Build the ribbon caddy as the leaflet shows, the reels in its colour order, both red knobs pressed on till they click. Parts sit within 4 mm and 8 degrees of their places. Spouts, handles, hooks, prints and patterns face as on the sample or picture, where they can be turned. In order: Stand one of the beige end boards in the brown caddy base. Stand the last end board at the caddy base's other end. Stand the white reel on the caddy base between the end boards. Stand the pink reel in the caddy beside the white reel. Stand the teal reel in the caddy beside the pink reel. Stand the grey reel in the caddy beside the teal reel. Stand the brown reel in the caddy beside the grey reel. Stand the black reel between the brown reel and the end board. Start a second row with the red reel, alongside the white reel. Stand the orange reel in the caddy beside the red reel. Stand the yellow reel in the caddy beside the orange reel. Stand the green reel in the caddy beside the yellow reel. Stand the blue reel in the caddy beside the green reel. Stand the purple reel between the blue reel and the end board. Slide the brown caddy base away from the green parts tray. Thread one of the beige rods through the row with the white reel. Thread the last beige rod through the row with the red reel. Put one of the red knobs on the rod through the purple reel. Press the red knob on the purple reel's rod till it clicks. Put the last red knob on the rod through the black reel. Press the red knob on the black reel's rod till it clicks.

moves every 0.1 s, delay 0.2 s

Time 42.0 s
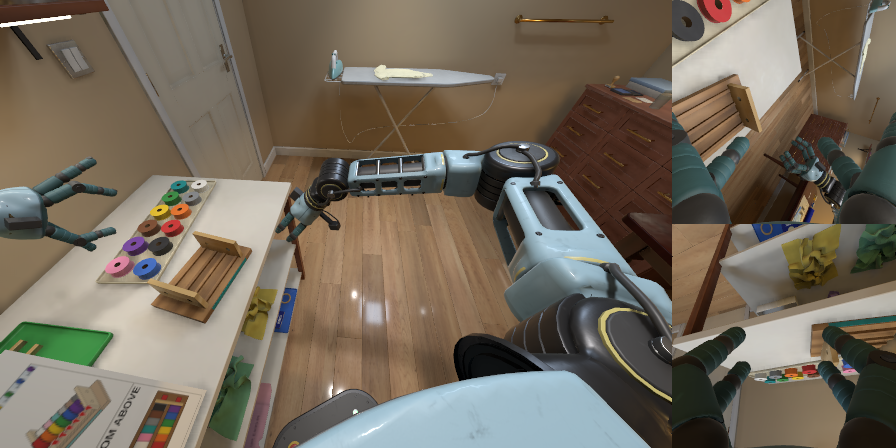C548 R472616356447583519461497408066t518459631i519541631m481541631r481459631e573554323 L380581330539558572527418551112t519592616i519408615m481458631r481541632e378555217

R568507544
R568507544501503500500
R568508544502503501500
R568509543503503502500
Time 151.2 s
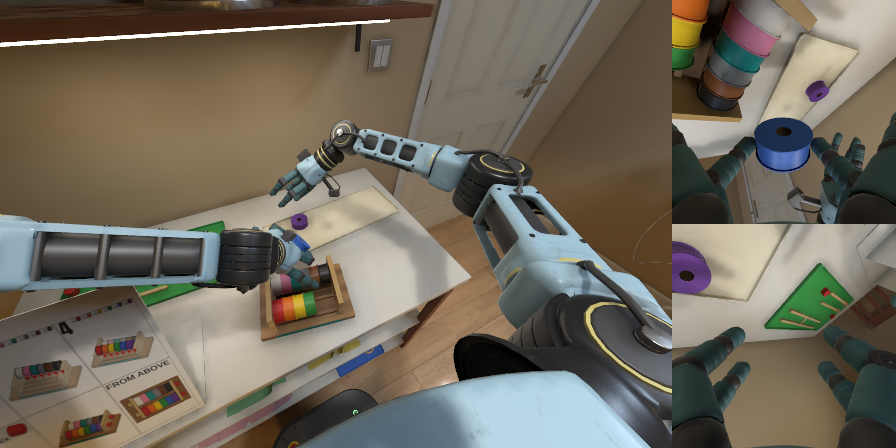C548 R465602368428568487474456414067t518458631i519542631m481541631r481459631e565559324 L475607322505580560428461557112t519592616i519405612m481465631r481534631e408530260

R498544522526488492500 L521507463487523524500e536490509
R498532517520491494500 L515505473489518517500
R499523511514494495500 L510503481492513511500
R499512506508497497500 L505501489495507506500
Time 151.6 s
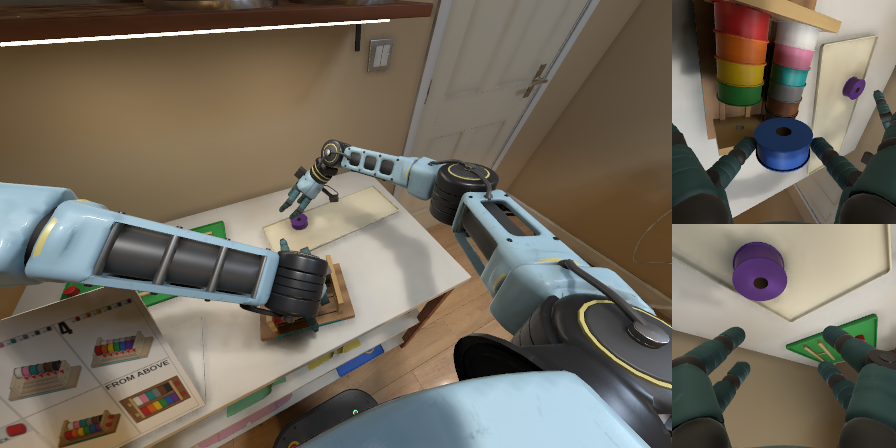C548 R465620378436577500488490401067t518458631i519542631m481541631r481459631e555564325 L485611307491587548464452580112t519592616i519405612m481465631r481534631e425523265

L502500494
R499501499
R500500498
hold
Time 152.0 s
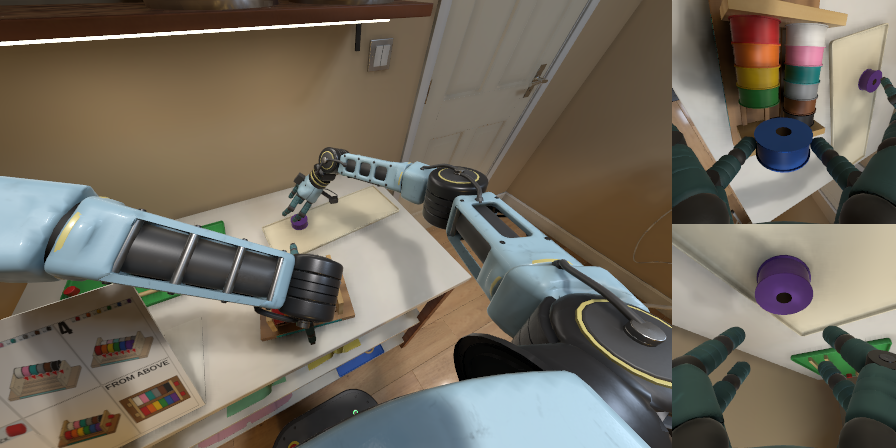C548 R465624381439579505492500400067t518458631i519542631m481541631r481459631e552566324 L487611304488589544475454585112t519592616i519405612m481465631r481534631e429522266

R500501498 L500501499
R500507498 L500509499
R500515498 L500519499
R500520498 L499530499
R500521499 L499537499
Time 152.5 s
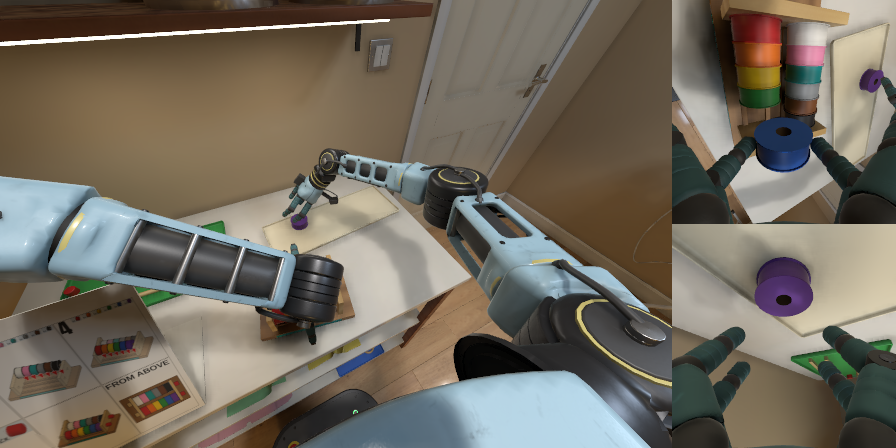C548 R465625380439579505492500400067t518458631i519542631m481541631r481459631e552566324 L487612304488589544475455586112t519592616i519405612m481465631r481534631e430523267

R500520499 L499537498
R500517498 L499532498e510517508
R500511498 L498522497
L496513498
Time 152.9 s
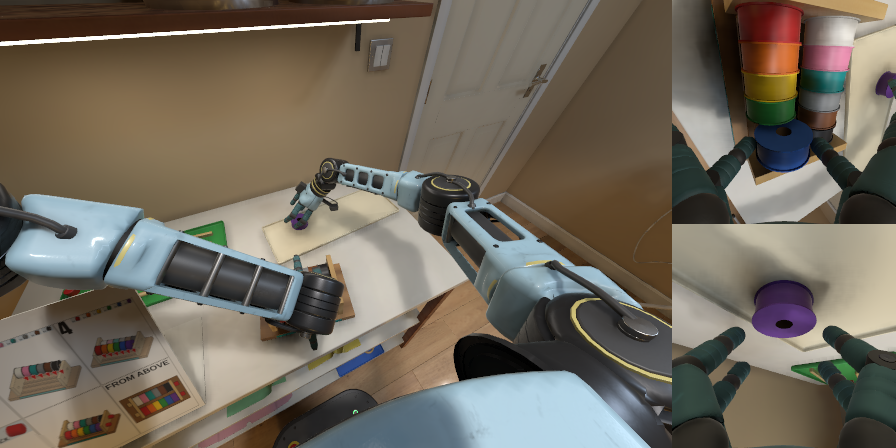C548 R465633380439579505492500400067t518458631i519542631m481541631r481459631e550570323 L487624304488589544475455586112t519592616i519405612m481465631r481534631e433530270

R500500498501500500500 L495506497
L496503498
hold
R500499499
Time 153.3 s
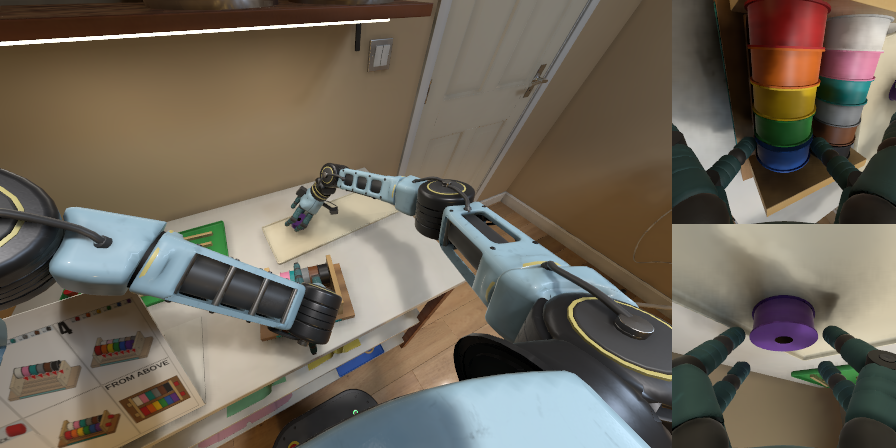C548 R465636380439579505492500400067t518458631i519542631m481541631r481459631e549572323 L486630303488589544475455585112t519592616i519405612m481465631r481534631e434532271

L499500499
hold
hold
Lm500493500r500507500
hold
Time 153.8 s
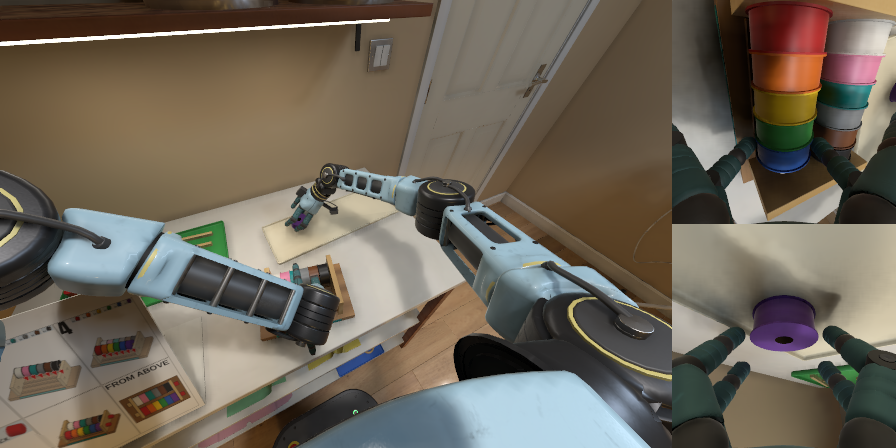C548 R465636380439579505492500400067t518458631i519542631m481541631r481459631e549572323 L485631303489589544475455585112t519592616i519405612m481465631r481534631e434533271

Lr500507500
Lm500495500r500505500
Lm500498500r500502500
hold
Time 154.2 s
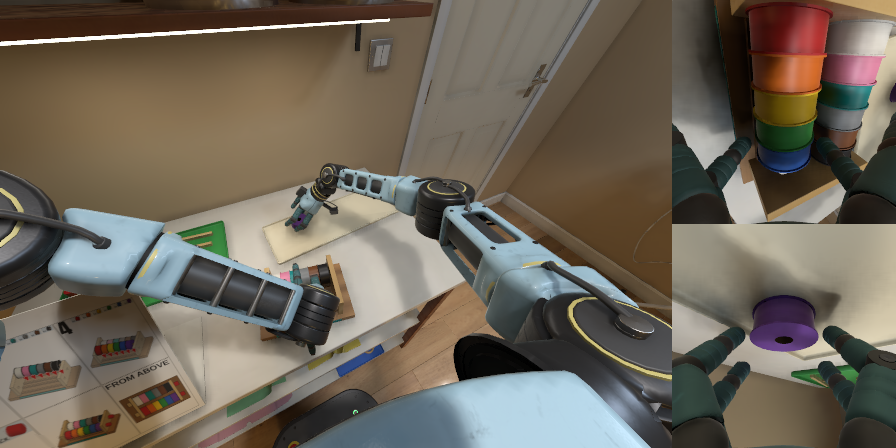C548 R465636380439579505492500400067t518458631i519542631m481541631r481459631e549572323 L485631303488589544475455586112t519592616i519405612m481459632r481541631e434533271

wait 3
Rt500504499i500496499m500494500r500505500 L500490498
L499479499
Rt500505500i500495500r500505500 L497468500501498499500
Rt500505500i500495500m500495500r500505500 L495462501501496498500
Rt500501500i500498500m500499500r500501500 L489461505501492495500
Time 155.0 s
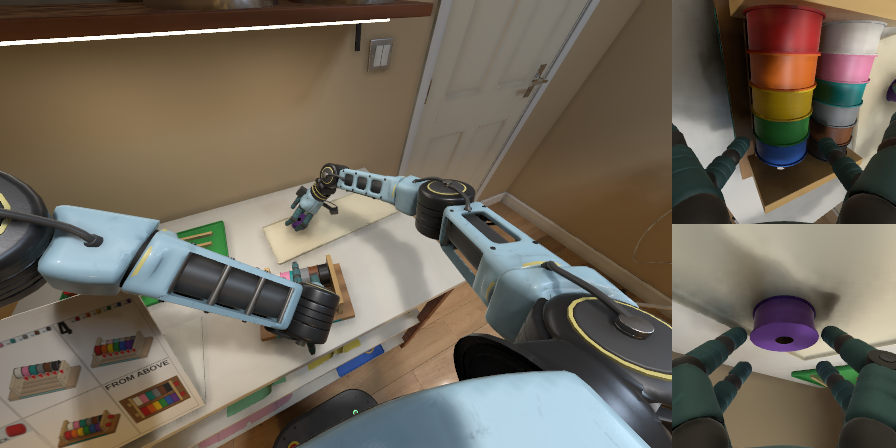C548 R465636380439579505492500400062t518461631i519540631m481538631r481461631e549572323 L485628303488589544475455585112t519592616i519405612m481458632r481542631e433531270

R500497498t500504500i500493500m500493500r500507500 L483463509501487492500e472483484
R500489498t500508499i500487498m500487498r500513498 L477465512501483489500e468486482
R499478498499501500500t500512498i500482497m500482497r500518497 L475467514501482488500e466489481
R499468493494503502500 L474469516501481486500e466494480
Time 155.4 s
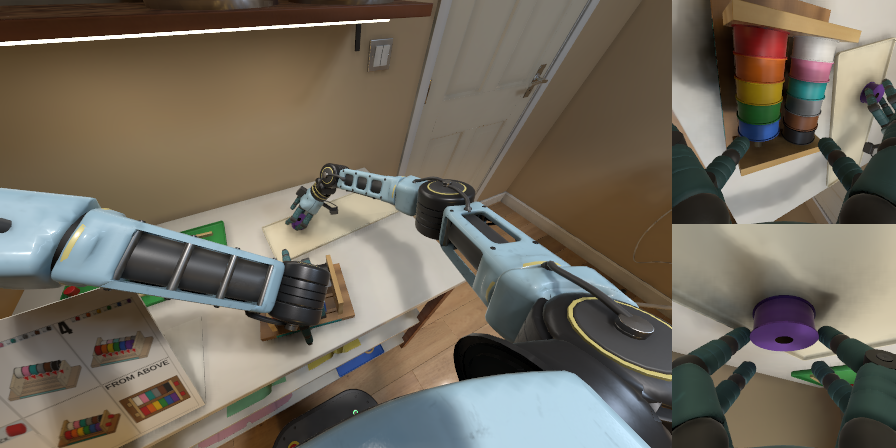C548 R465636380439579505492500400056t518464631i519536631m481534631r481465631e549572323 L482615305489589544465455582112t519592616i519405612m481458632r481542631e425524266

R500463487488505505500t500511499i500484498m500493499r500507499 L474471519502481485500
R501464479479509508500t500508500i500488499m500501501r500499501 L475474522502481484500
R501468472472513511500t500506500i500490499m500506502r500494502 L475478525503481484500
R501470467466515513500t500505500i500492500m500507502r500493502 L477484529504483483500
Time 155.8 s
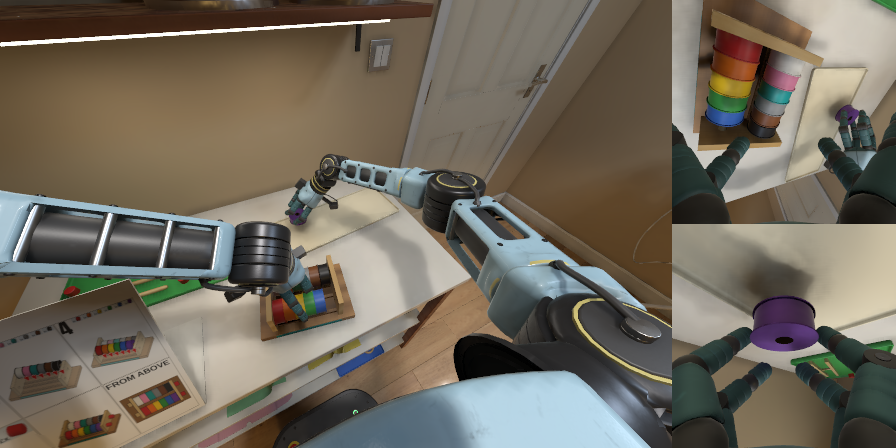C548 R465627379437578503489494401052t518466631i519535631m481518628r481481629e553568324 L473604311494590543441462571112t519592616i519405612m481458632r481542631e414521259

R502470465463515513500t500504499i500493499m500507501r500493501 L479490532505485482500
R503469466462514512500i500494500m500505501r500494501 L482498534505487481500
R504470467463513511500t500503499m500504500 L485505536506489481500
R503474468467511510500t500503500i500495499m500503500r500497500 L489513535506492484500e491522503
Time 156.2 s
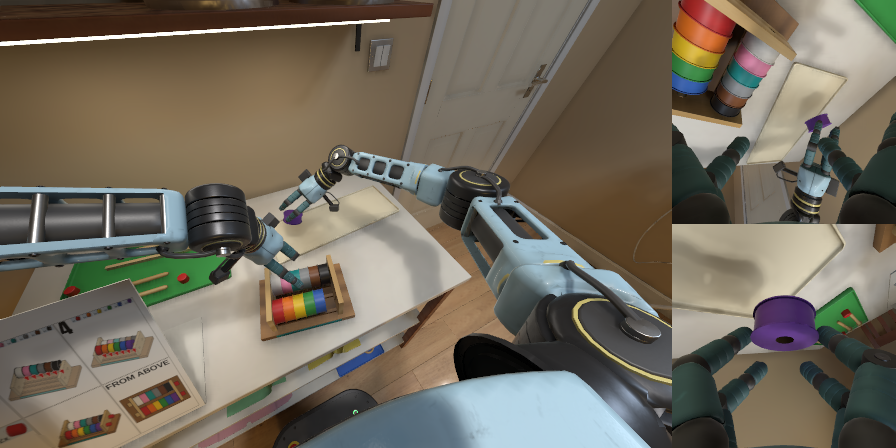C548 R465616368426567488476457413053t518466631i519536631m481524630r481475630e562567324 L465598321504588547421474555112t519592616i519405612m481458632r481542631e404524254

R501480470472509508500m500503500r500498500 L493518532506494487500
R498490474481506506500r500498500 L498522527504497491500
R495499479489503504500t500503500i500496500 L502524522
R496502487 L504523516
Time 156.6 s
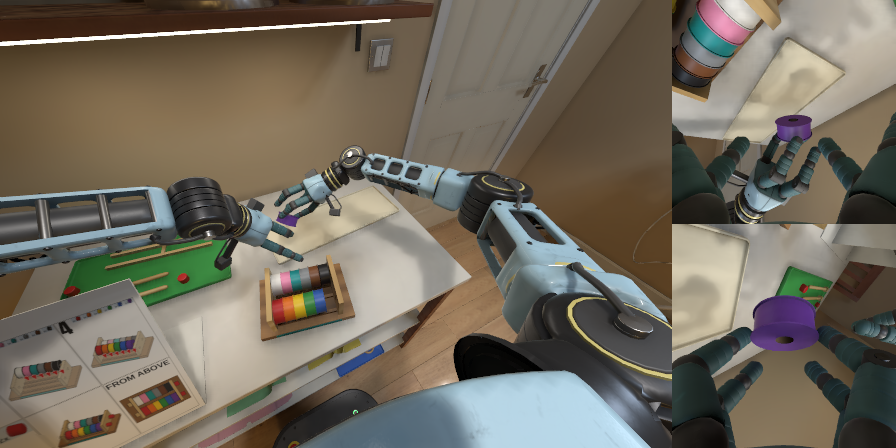C548 R466606357417550476471424441054t518465631i519536631m481528630r481471631e570568322 L461601334515583553411488544112t519592616i519405612m481458632r481542631e400532254

R497502493i500495500 L504519512501500500500
Rt500504500i500493499m500499500r500501500 L504511506
hold
hold
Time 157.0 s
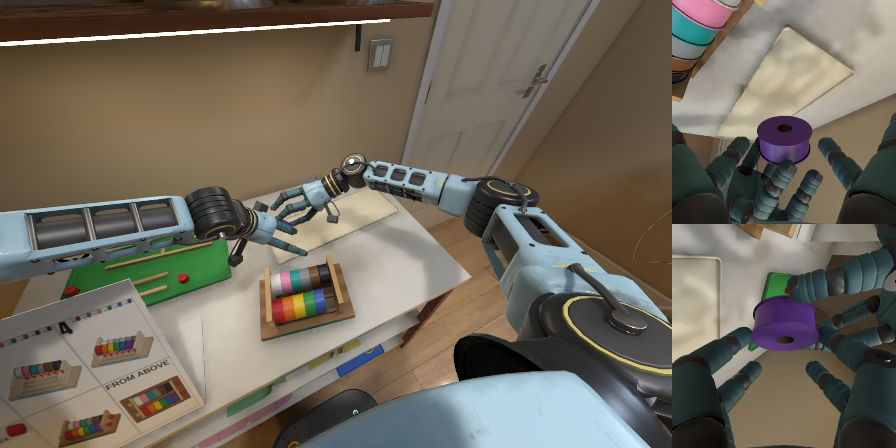C548 R465606352415545474472418450054t518465631i519536631m481529630r481470631e572570321 L462609341518582554410492543112t519592616i519405612m481458632r481542631e402538258

Ri500494500
Ri500495500
Rt500503500i500496500m500501501r500499500 Lm500507500r500493500
hold
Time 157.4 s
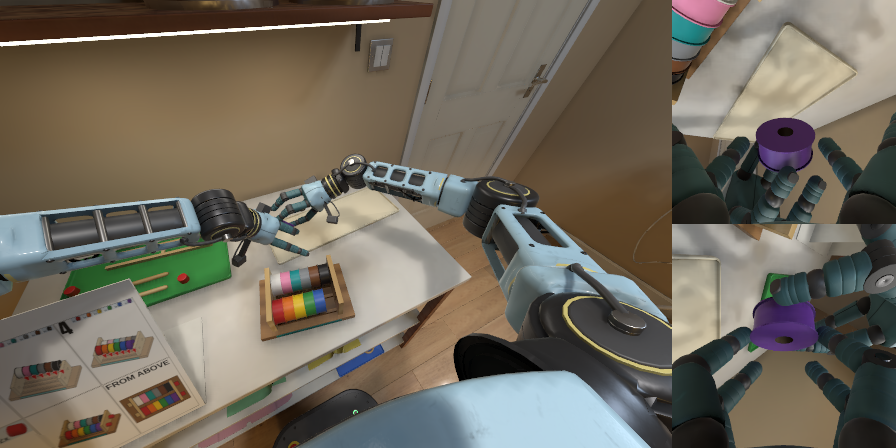C548 R465606352415545473473418450054t518465631i519535631m481528630r481471631e572570321 L462610342518582555410491543112t519592616i519405612m481458632r481542631e403539259

Rm500501500 Lm500507500r500493500
Rm500501500r500499500 Lm500507500r500494500
Lm500507500r500493500
Lm500507499
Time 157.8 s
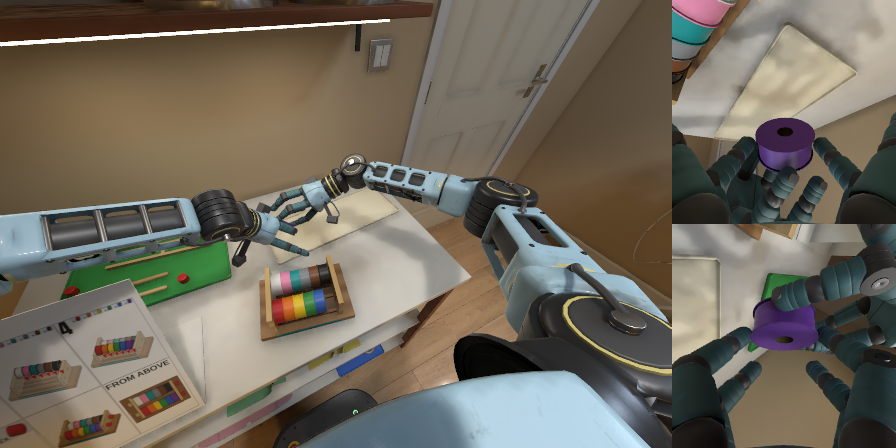C548 R465606352415545473473418450054t518465631i519536631m481529631r481470631e572570321 L462610342518582555410491543112t519592616i519405612m481465632r481537631e403539259

Ri500494500m500499500r500501500 Lm500507499
Rt500504499i500493499 Lr500494499
Rm500498499
Ri500494499
Rm500499500
Ri500495500m500501501
Rt500503500r500499500
Ri500496500
Rt500502500i500497500m500501500
Rt500501500i500499500m500500499
Rt500499500i500501500m500501500
Rt500497500i500503500m500503500r500497500
Rt500495500i500505500m500505500r500495500
Rt500492500i500508500m500512500r500489500
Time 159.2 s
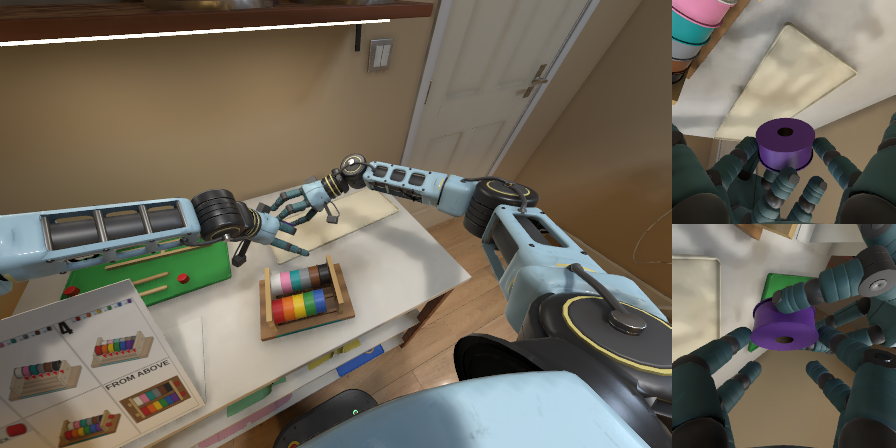C548 R465606352415545473473418450056t518464631i519537631m481529631r481470631e572570321 L462610342518582555410491543112t519592616i519405612m481467632r481536631e403539259

Rt500496500i500504500
hold
R500498499i500499500 L500500497
R502496503 L500503491500501502500
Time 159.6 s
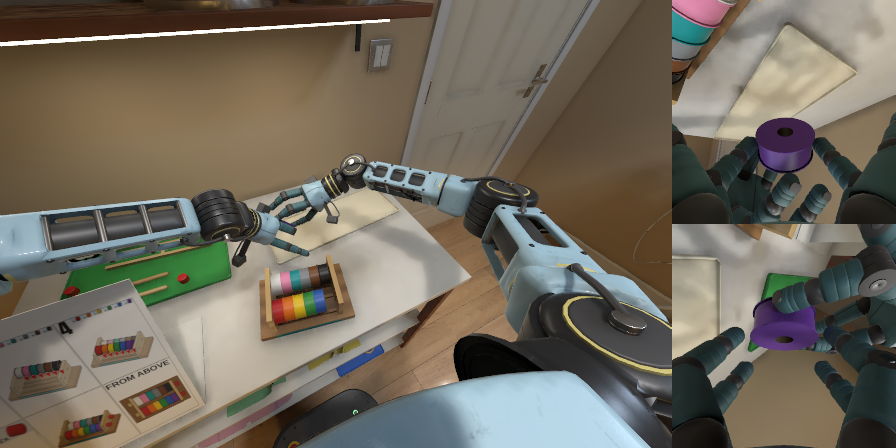C548 R465606352415545473473418450068t518458631i519542632m481539631r481461631e572570321 L462610342518582555410491543112t519592616i519405612m481467632r481536631e403539259

R505492507 L502506483500502505500
R507490511 L514504474499507513500e511488505
R508489511 L527500467498512520500e524479511
R507489511 L539497458497518527500e537473516
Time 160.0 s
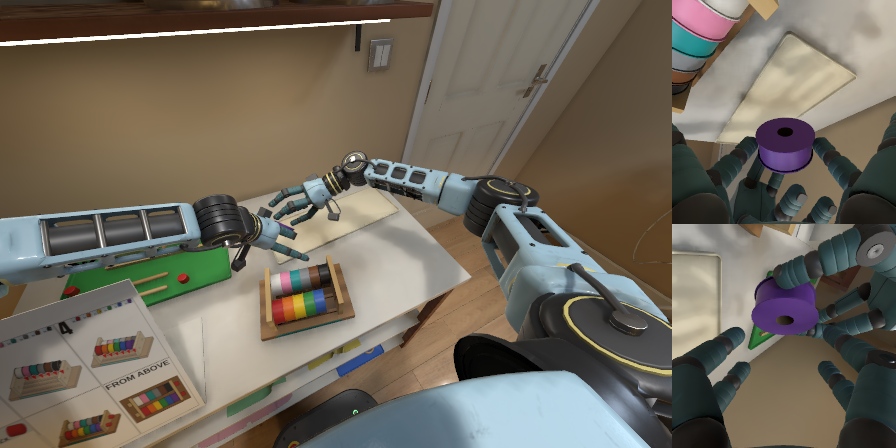C548 R466605354415545473473418450067t518458631i519542632m481541631r481459631e572569321 L463611338516582555411488544112t519592616i519405612m481467632r481536631e403539258

R507490509 L545497452496523531500e547473518
R504493506 L546498448495527531500e550476516
L544500448495529529500e550480513
L537501452494528525500e544486510
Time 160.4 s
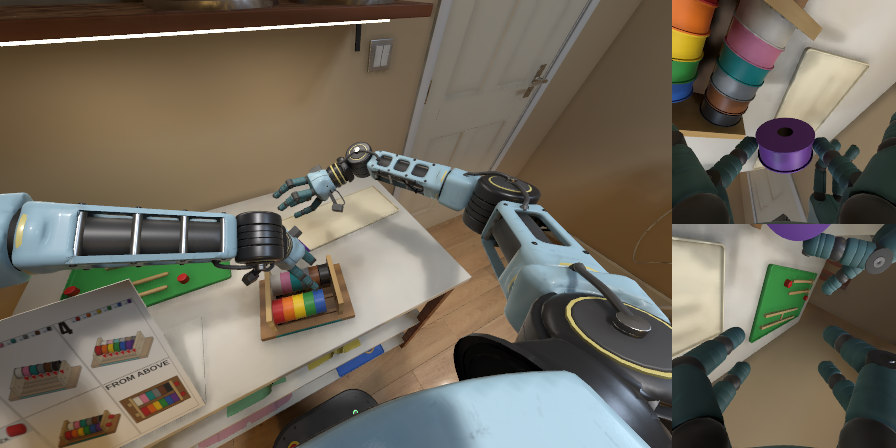C548 R468601358415545473473418450067t518458631i519542632m481541631r481459631e572568321 L476611324500587550431464563112t519592616i519405612m481467632r481536631e413531263

L530502459494524520500e536490507
L522501470495519514500
L515501479497513509500
L508500487498508505500
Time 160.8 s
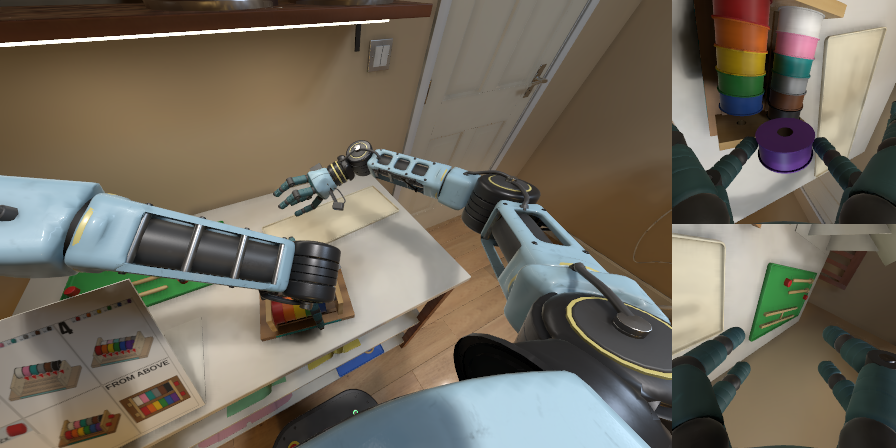C548 R468601359415545473473418450067t518458631i519542632m481541631r481459631e571568321 L488611309490589545467454582112t519592616i519405612m481467632r481536631e429524267

L503500494
hold
hold
hold
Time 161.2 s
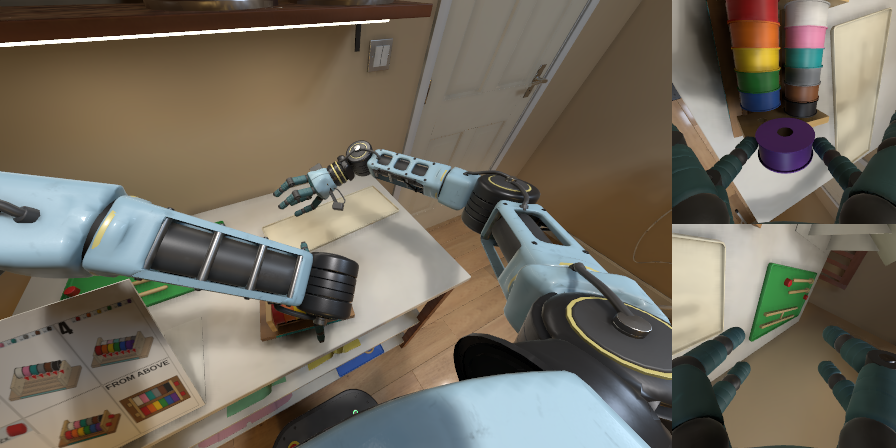C548 R468601359415545473473418450067t518458631i519542632m481541631r481459631e571568321 L492612305489589544478454586112t519592616i519405612m481467632r481536631e433524268

L499506499500500500500
L499512499500501501500
L500515499
L501512499500501500500
L501510499
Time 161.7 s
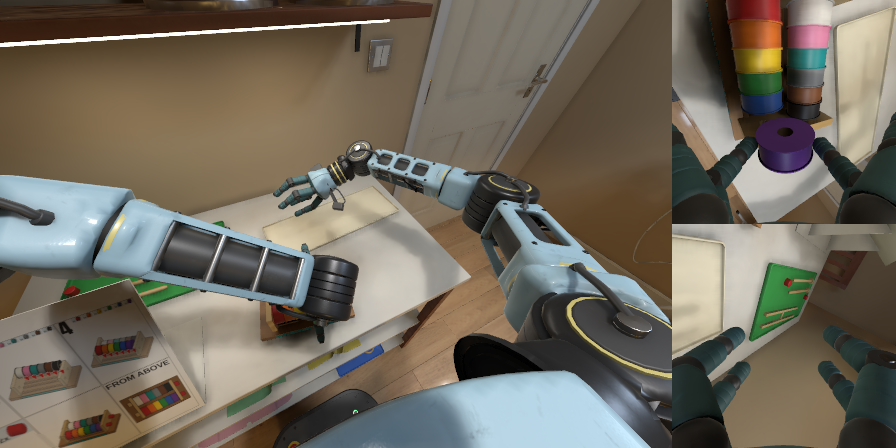C548 R468601359415545473473418450067t518458631i519542632m481541631r481459631e571568321 L492614305488589544479454586112t519592616i519405612m481467632r481536631e434525268

L500511499
L499516499
L499522499
L499526499
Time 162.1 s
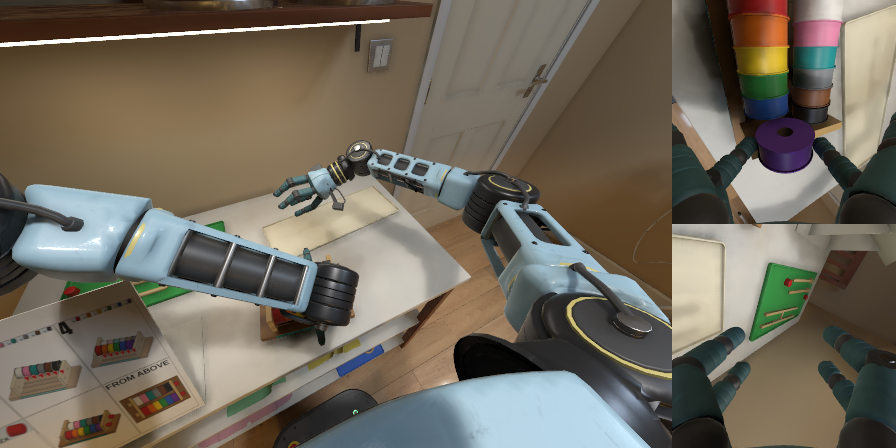C548 R468601359415545473473418450067t518458631i519542632m481541631r481459631e571568321 L492619305489589544479455587112t519592616i519405612m481467632r481536631e435527270

L500526498e504520507
L500523498e501520506
L500517498e498519505
L499510498e498512503
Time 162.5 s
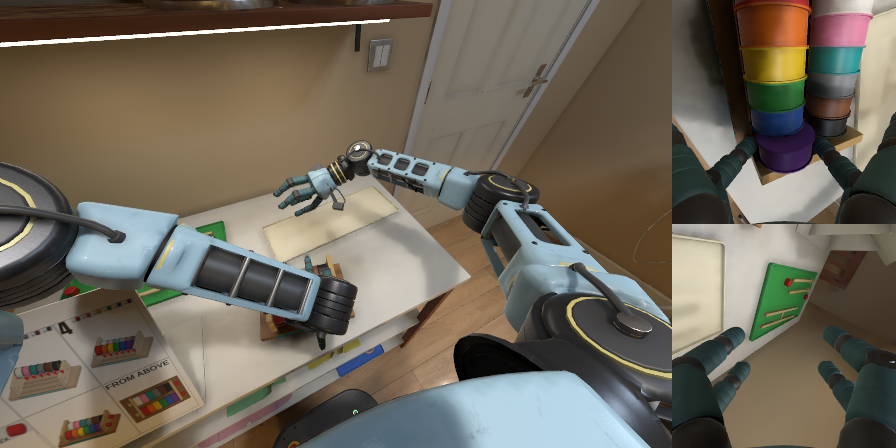C548 R468601359415545473473418450067t518458631i519542632m481541631r481459631e571568321 L492628305489589544479455587112t519592616i519405612m481467632r481536631e437532272

Le498508502
hold
L500500499
hold
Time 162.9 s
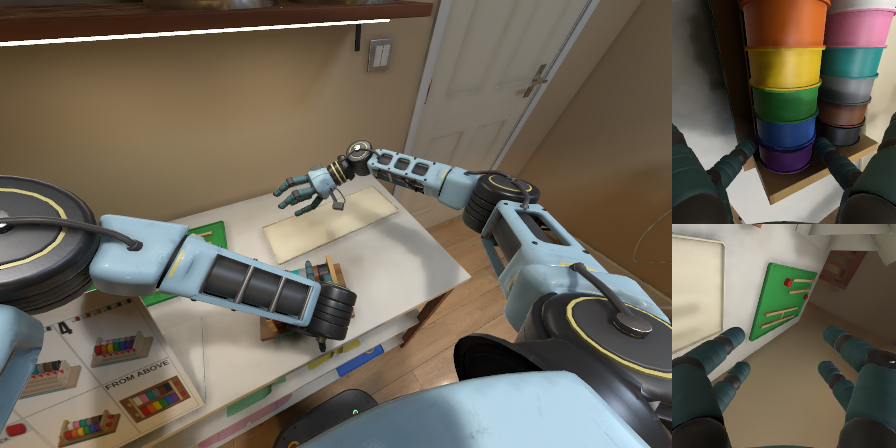C548 R468601359415545473473418450067t518458631i519542632m481541631r481459631e571568321 L492631305489589544479454587112t519592616i519405612m481467631r481536631e437537273

Lt500496503i500502502m500493500r500505500
Lt500490508i500506505r500507500
Lt500490508m500493500r500507500
Lt500489507i500506505m500493500
Lt500489507i500506505m500497500r500501500
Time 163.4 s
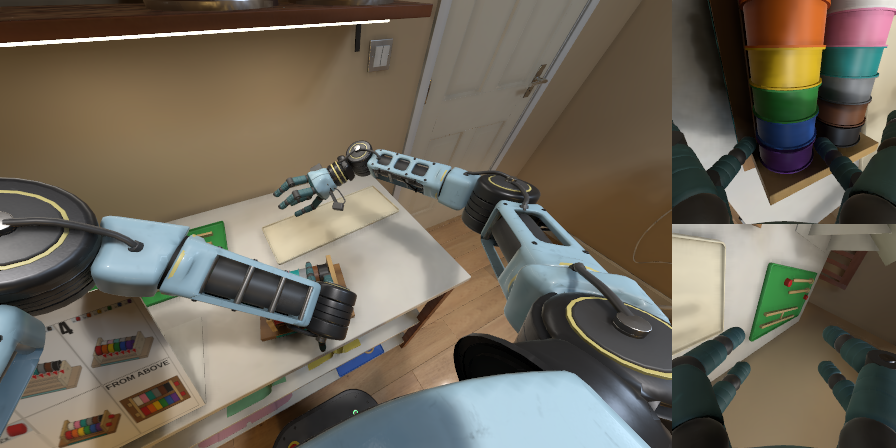C548 R468601359415545473473418450067t518458631i519542632m481541631r481459631e571568321 L492631305489589544479455587112t519588619i519407614m481464632r481539631e437537273

Lt500490506i500506505r500499500
Lt500490505i500506505
Lt500495502i500506504
Lt500497501i500506504r500499500
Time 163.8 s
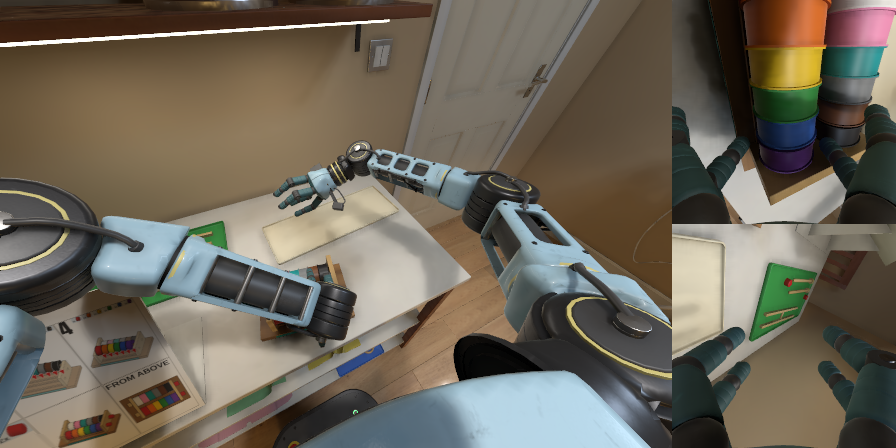C548 R468601359415545473473418450067t518458631i519542632m481541631r481459631e571568321 L492631305489589544479455587112t519575628i519414620m481459632r481543631e437537273

Lt500496501i500506504
Li500506504
Lt500496501i500507504
Lt500496501
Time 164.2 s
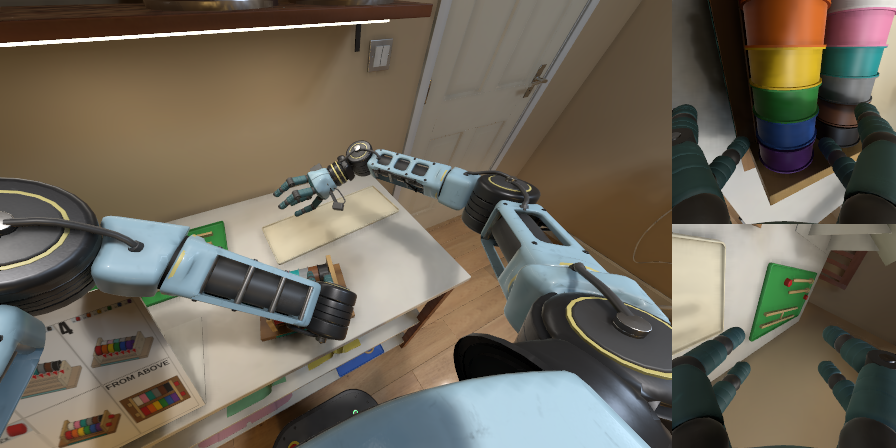C548 R468601359415545473473418450067t518458631i519542632m481541631r481459631e571568321 L492631305489589544479455587112t519569630i519420625m481459632r481542631e437537273

Lt500496501
L499498499t500495500i500514503r500499500
L499489499t500489499i500519502
L498479498i500517502
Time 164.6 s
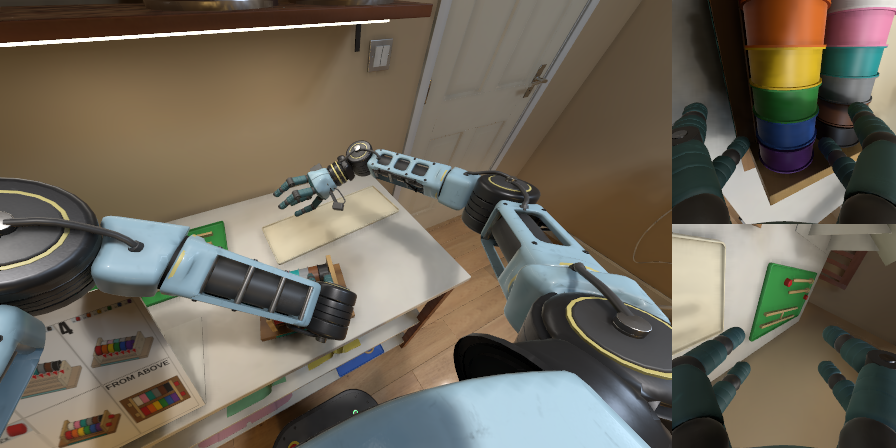C548 R468601359415545473473418450067t518458631i519542632m481541631r481459631e571568321 L492631305489589544479455587112t519563632i519427628m481459632r481542631e437537273

L492469496498497499500t500490499i500513500
L482466493495493497500t500488500i500512500
L464472487489485494500t500489500i500512500
L448483481483479491500t500494500i500511500e442492478
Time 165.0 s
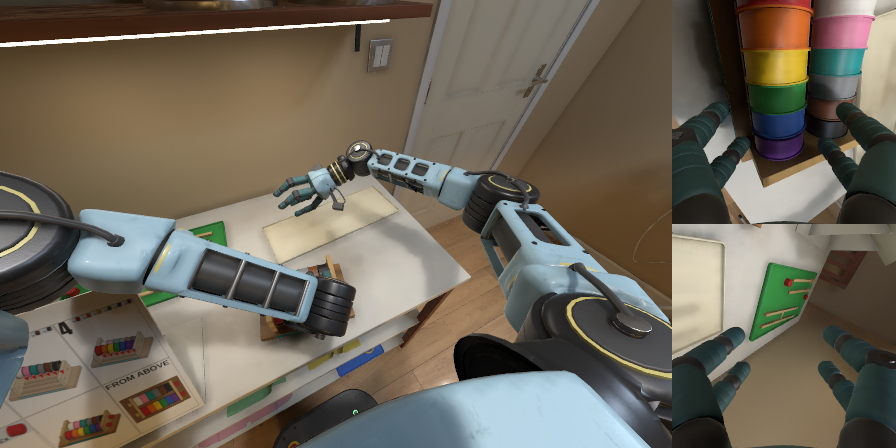C548 R468601359415545473473418450067t518458631i519542632m481541631r481459631e571568321 L491626305489589543478455587091t519552631i519445631m481459632r481541631e434534272

L437491477480474489500t500497500i500505500e434498471
L435494476479474489500i500501500
L441495477481476490500t500495500i500504500m500506499r500494500
L450496480483479492500t500499500i500501500m500500499r500499500
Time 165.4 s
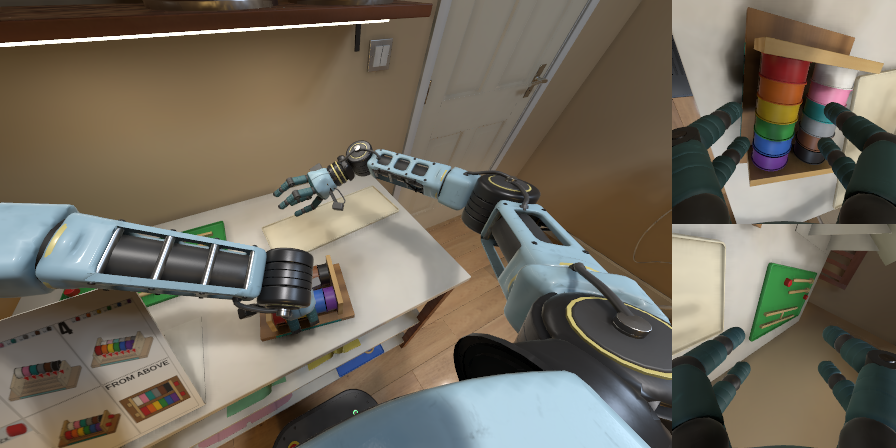C548 R468601359415545473473418450067t518458631i519542632m481541631r481459631e571568321 L476618299490596526456473585070t519542631i519457631m481459632r481541631e416530265

L463498484487484494500i500502500r500501500
L473499489491489496500m500498500
L485500494495494498500r500502500
L493500497
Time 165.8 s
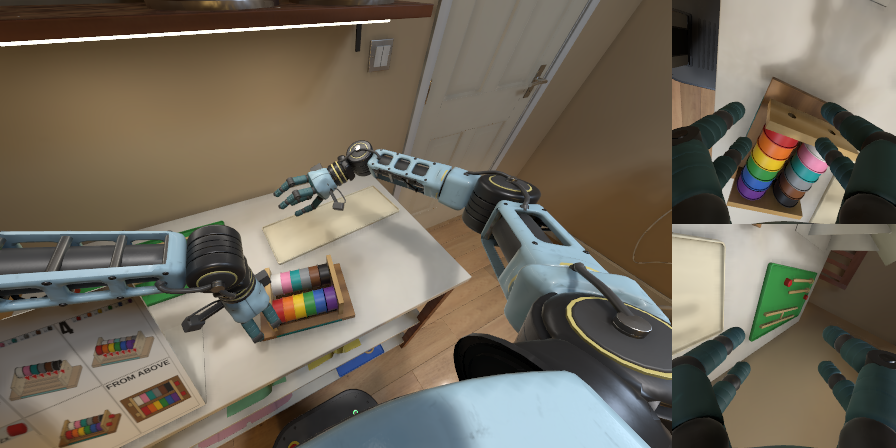C548 R468601359415545473473418450067t518458631i519542632m481541631r481459631e572568322 L458617292498600504433495574066t519540631i519458631m481460631r481539631e399533253

L498500498499499500500
hold
hold
R500497499e498496501 L500497499
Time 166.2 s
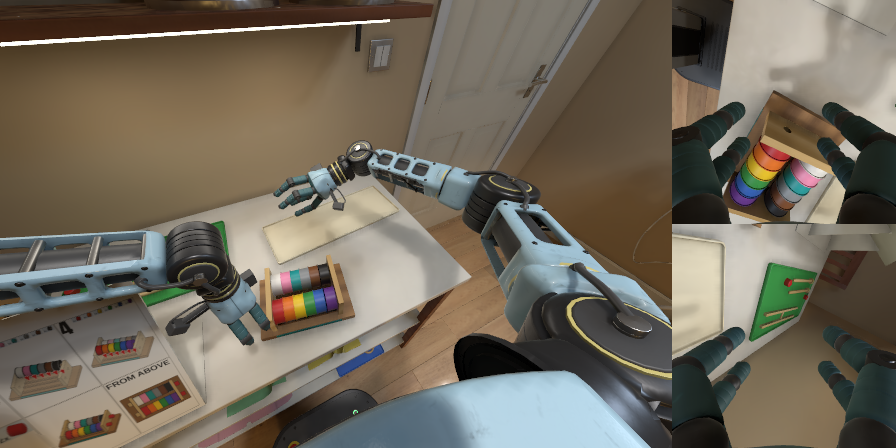C548 R468601359415545473473418450067t518458631i519542632m481541631r481459631e572568321 L454617290500600500429500571066t519541631i519458631m481459631r481541631e396533250

R500492499e498489501 L500492499e501491501
R500483499e498482501 L500483499e501482501
R500474498e498475501 L500475499e501475500
R500467498e499472501 L500468499e500472499
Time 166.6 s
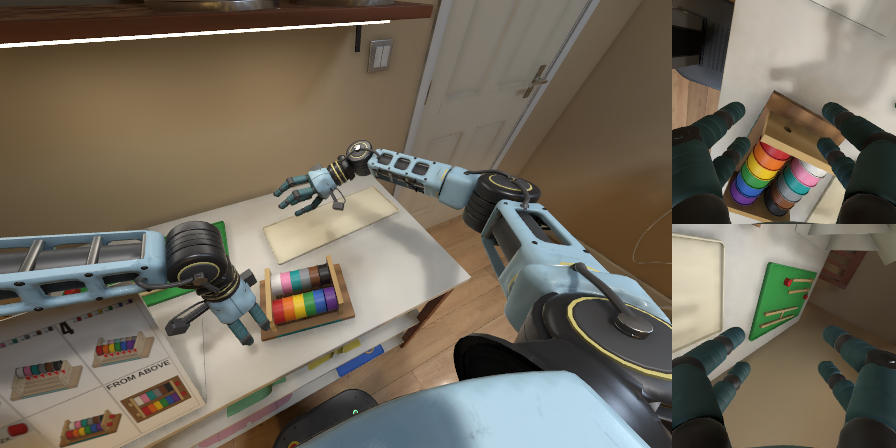C548 R468601359415545473473418450067t518458631i519542632m481541631r481459631e572567321 L454617290500600500429500571066t519541631i519458631m481459631r481541631e396533250

R500468498e498472501 L500468499e500473499
R500471498e498474501 L500471499e499474500
R500472499e498474501 L500473499e500474500
R500475499e497476501 L500476499e500476500
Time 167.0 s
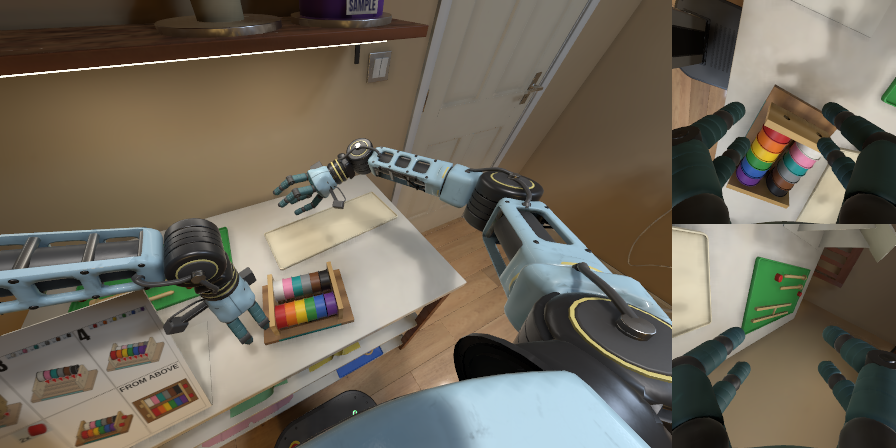C548 R468599359415545473473418450067t518458631i519542632m481541631r481459631e572566322 L454615290500600500429500571066t519541631i519458631m481459631r481541631e396532250

R500477499e497477501 L500477498e500478501
R500483498e497479500 L500482498e500480502
R500490498e497487500 Le500487502
hold
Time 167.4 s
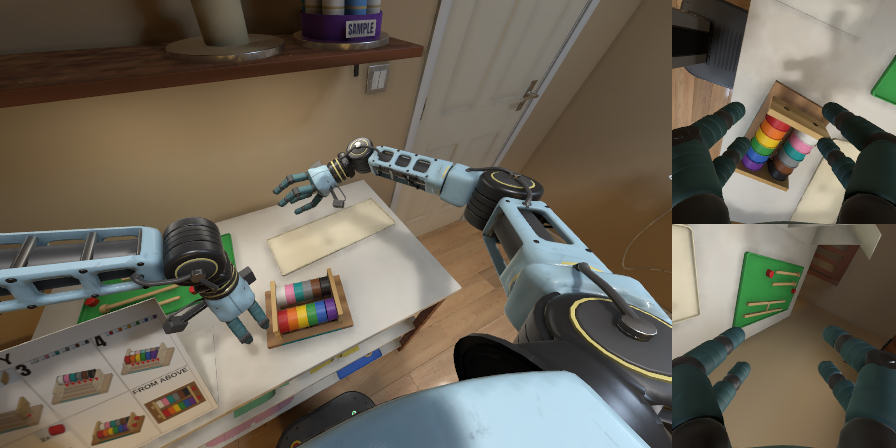C548 R468599359415545473473418450067t518458631i519542632m481541631r481459631e572566322 L454615290500600500429500571066t519541631i519458631m481459631r481541631e396532249

hold
hold
hold
hold
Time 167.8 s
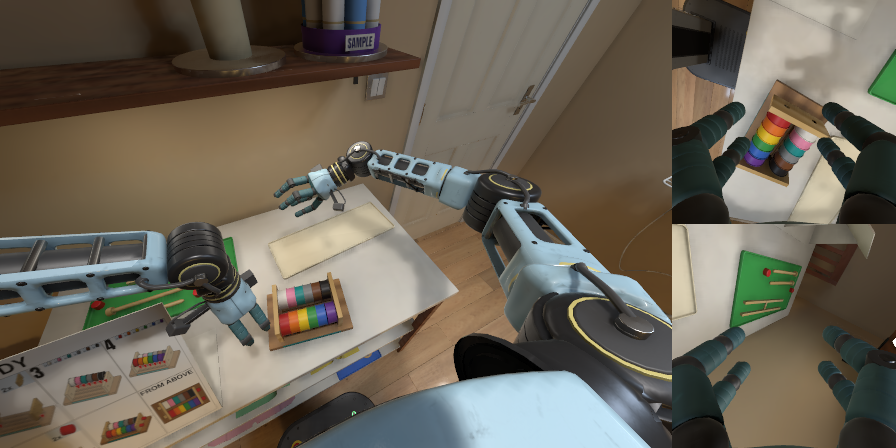C548 R468601359415545473473418450067t518458631i519542632m481541631r481459631e572567322 L454617290500600499429500571066t519541631i519458631m481459631r481541631e396533250

B500501499
B498504491
B494511478
B490518463
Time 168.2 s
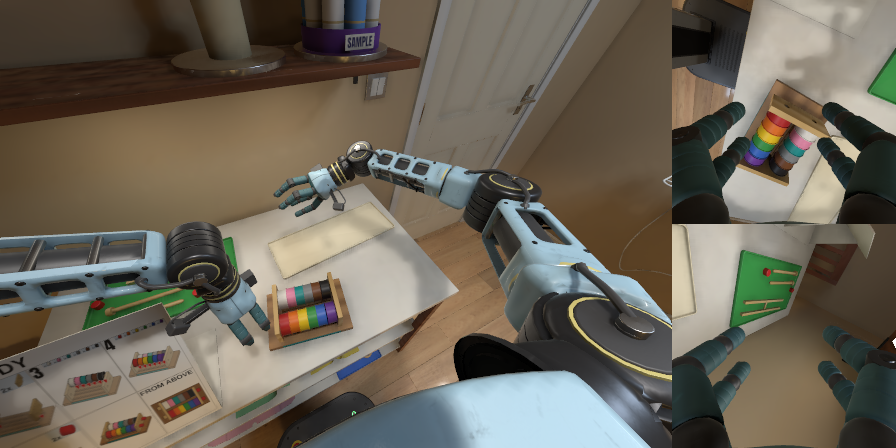C548 R468601359415545473473418450067t518458631i519542632m481541631r481459631e571567322 L454617290500600500429500571066t519541631i519458631m481459631r481541631e396533250

R499497496 B486524450
B484529440
B482534433
B482536428
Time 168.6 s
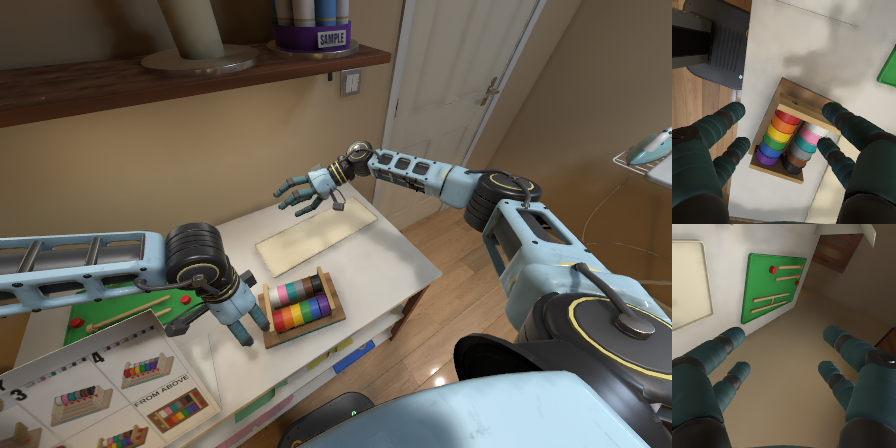C548 R468601358415545473473418450067t518458631i519542632m481541631r481459631e570567324 L454617289500600500429500571066t519541631i519458631m481459631r481541631e396533248

B482536427
B482534429
B483532435
B486528444
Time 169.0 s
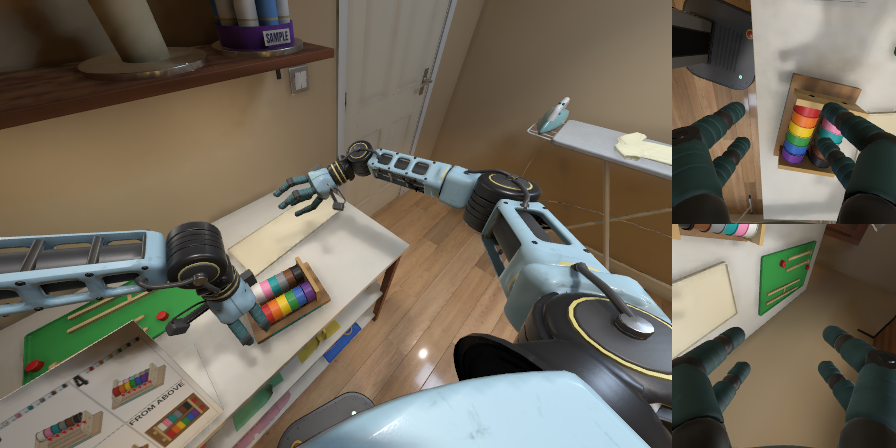C548 R468601359415545473473418450067t518458631i519542632m481541631r481459631e570567325 L454617290500600500429500571066t519541631i519458631m481459631r481541631e396533249

B489522455
B492515468
B495508483
hold
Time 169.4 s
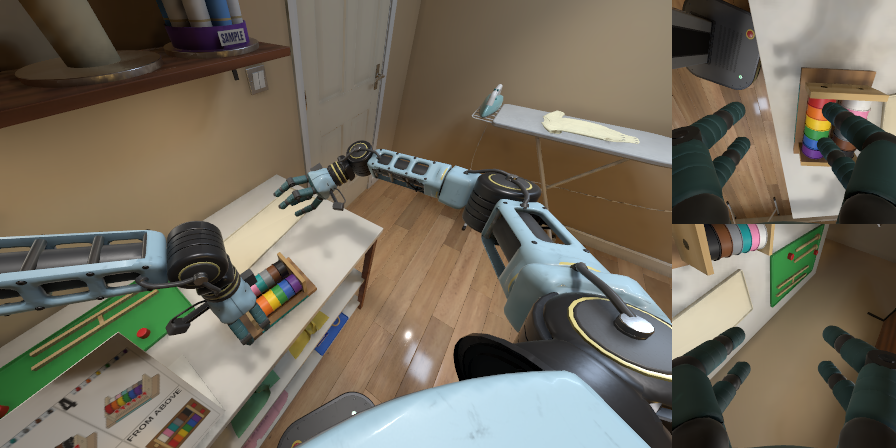C547 R468601359415545473472418449067t518458631i519542632m481541631r481459631e571567324 L454617290500600500429500571066t519541631i519458631m481459631r481541631e396533250

hold
hold
hold
hold
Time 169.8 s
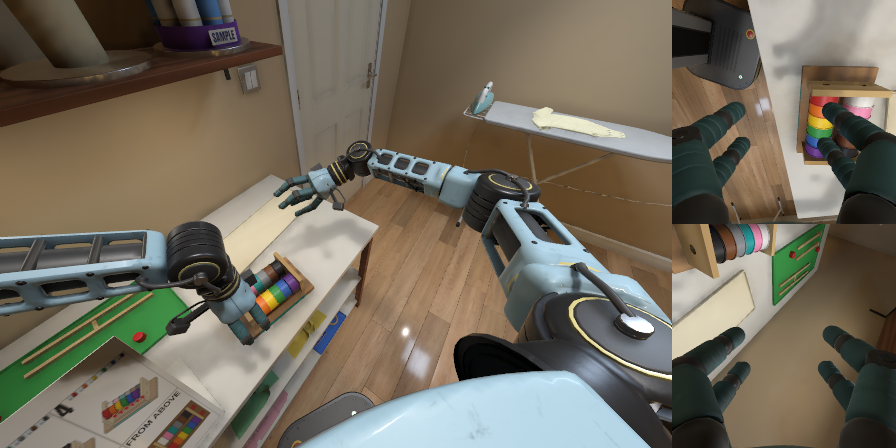C548 R468601359415545473473418450067t518458631i519542632m481541631r481459631e571567321 L454617290500600499429500571066t519541631i519458631m481459631r481541631e396533250

L497501497501506501500
L495503497502514502500
L491506496503525503500
L488508495504533504500
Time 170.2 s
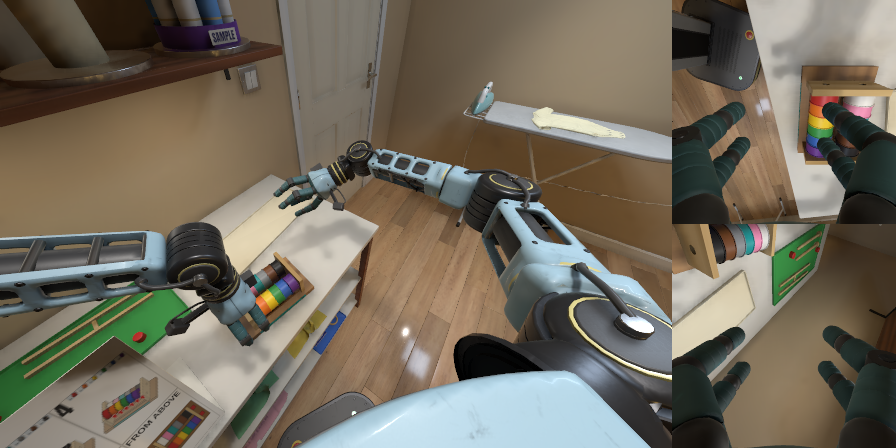C548 R468601359415545473473418450067t518458631i519542632m481541631r481459631e572567322 L454617290499600500432499573066t519541631i519458631m481459631r481541631e396533250

L486510494505540506500
L484510494506544506500
L483511494505547506500e491500488
L482511495505548506500e490500486
